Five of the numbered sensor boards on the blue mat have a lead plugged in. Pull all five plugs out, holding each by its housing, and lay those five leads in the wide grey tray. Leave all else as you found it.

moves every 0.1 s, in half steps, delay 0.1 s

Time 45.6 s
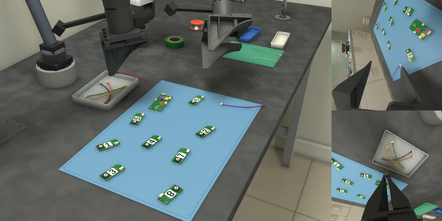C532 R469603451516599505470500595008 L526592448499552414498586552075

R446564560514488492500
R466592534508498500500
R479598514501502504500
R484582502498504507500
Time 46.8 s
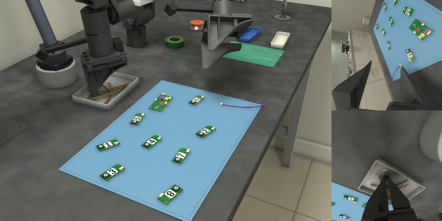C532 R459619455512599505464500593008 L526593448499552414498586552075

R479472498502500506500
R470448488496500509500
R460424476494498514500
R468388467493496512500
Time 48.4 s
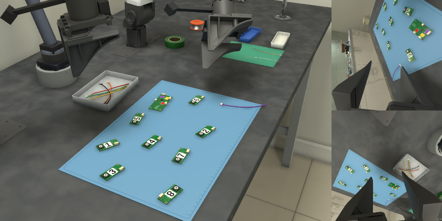C532 R458588426511599503464501593075 L526593449499552414498586552075

R498480501505498496500
hold
hold
hold
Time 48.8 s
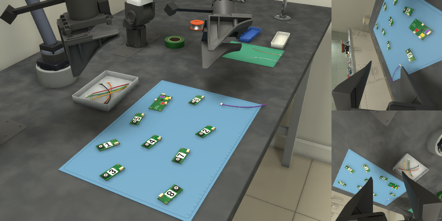C532 R458588426511599504464501593075 L526593449499552414498586552075

hold
hold
hold
hold
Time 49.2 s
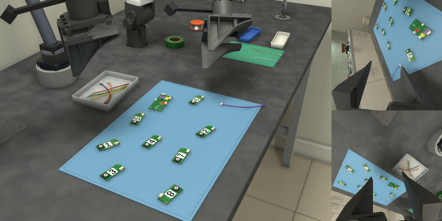C532 R458588426511599504464501593075 L526593449499552414498586552075

hold
hold
hold
hold
hold
hold
hold
hold
hold
hold
hold
hold
hold
hold
hold
hold
hold
hold
hold
hold
hold
hold
hold
hold
hold
hold
hold
hold
hold
hold
hold
hold
hold
hold
hold
hold
hold
hold
hold
hold
hold
hold
hold
hold
hold
hold
hold
hold
hold
hold
hold
hold
hold
hold
hold
hold
hold
hold
hold
hold
R498484499
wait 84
done
